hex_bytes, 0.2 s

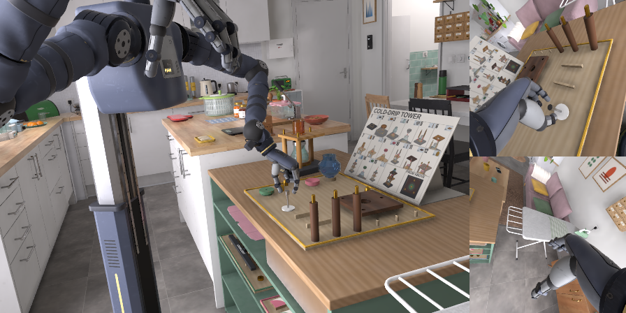R -60 -3 524, 0 100 0, 97 0 -25, 96, tips 15 -12 123, 21 106 124, 4 106 125, -13 107 122, -28 104 102. L 134 418 1175, 0 100 -1, -92 0 38, 17, tips 15 -24 124, 15 -69 126, 6 -43 74, -10 -40 66, -21 -39 60. Base. Camera 496, -2 24 97, 100 9 0

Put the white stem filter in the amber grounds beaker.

800800800800800800000800800800800800800800800800800800800800800800800800800800800800E608027C67F9802851800800800800800800800800800800800800800
